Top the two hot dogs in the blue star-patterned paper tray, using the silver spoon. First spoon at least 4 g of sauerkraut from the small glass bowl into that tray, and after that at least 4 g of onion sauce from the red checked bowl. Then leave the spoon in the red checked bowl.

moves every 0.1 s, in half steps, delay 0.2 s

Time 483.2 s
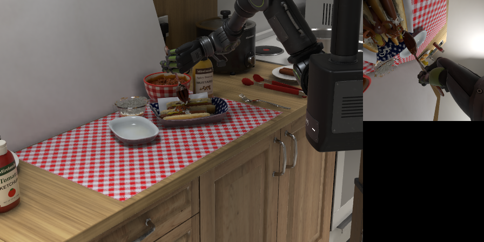C522 R483637709410519539466526410000t518549612i528555611m507548613r488548555l474545551e554572657

hold
hold
hold
hold
hold
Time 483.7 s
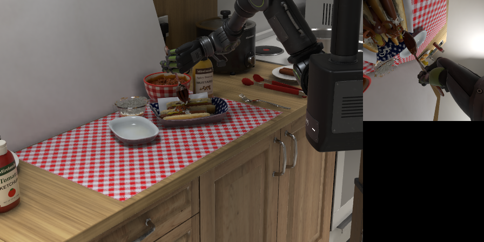C522 R483637709410519539466526410000t518549612i528555611m507548613r488548555l474545551e554572657

hold
hold
hold
hold
hold
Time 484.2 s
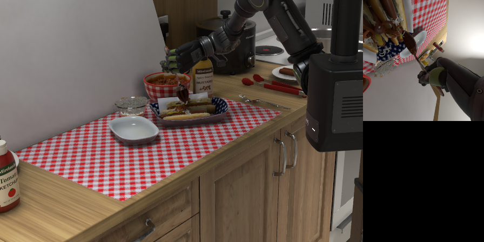C522 R483637709410519539466526410000t518549612i528555611m507548613r488548555l474545551e554572657

hold
hold
hold
R487476515514506495500
R470458533527514489500
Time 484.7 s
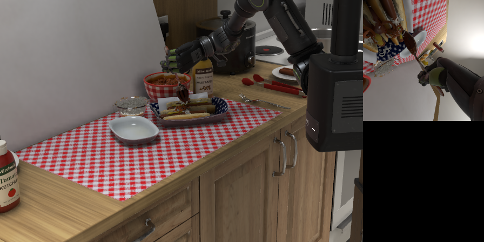C522 R483637709410519539466526410000t518549612i528555611m507548613r488548555l474545551e554572657

R459450545532518486500
R458460550532520486500
R455472560532522486500e463522478
R455488563529522485500e456530489
R455498566527522486500e456534501
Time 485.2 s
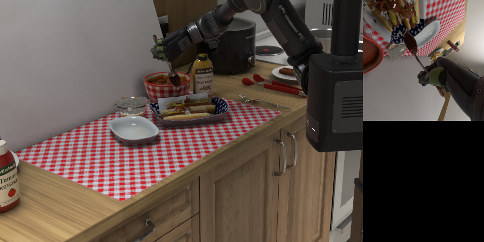C522 R475628719418517554459548423000t518549612i528555611m507548613r488548555l474545551e551572651

R457502566524522489500e460538511
R461506568523522490500e462542517
R463510567521522491500e462548519
R469520554521518491500
R478530540518512491500
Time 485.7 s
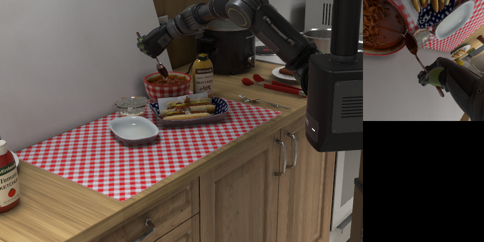C522 R464628737431512571453568444000t518549612i528555611m507548613r488548555l474545551e540581652

R490538520511506494500
R502544506506502495500
R506542498505500496500
R505538496506500495500
R502536496507498492500
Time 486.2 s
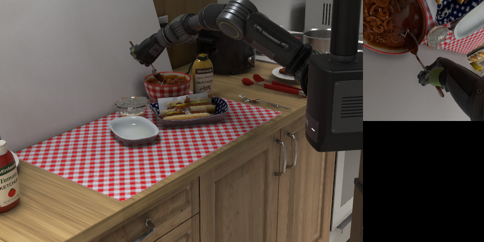C522 R460637745437508577454576455000t518549612i528555611m507548613r488548555l474545551e535590655

R501534494508496491500e486520495
R499532493513496487500
R500532490517496482500
R500530490521494478500
R501530489524492476500
